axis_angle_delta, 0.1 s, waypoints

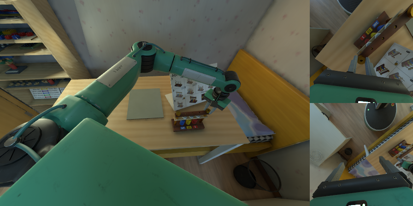R 375 -419 463, 0 0 -100, 0 100 0, 110. L 569 -88 167, 0 1 -100, 40 92 1, 24. Base. Head 27 51. Camera 123 31 659, 56 29 -78, 45 -89 0

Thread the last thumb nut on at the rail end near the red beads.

right position: 0.0 0.1 0.0; rotation: -0.73 -0.68 -0.03 0.1
left position: 0.0 0.0 0.0; rotation: 0.00 0.00 -1.00 25.1; gripper: 0.0
base: 0.0 0.0 0.0
head: -0.2 0.0
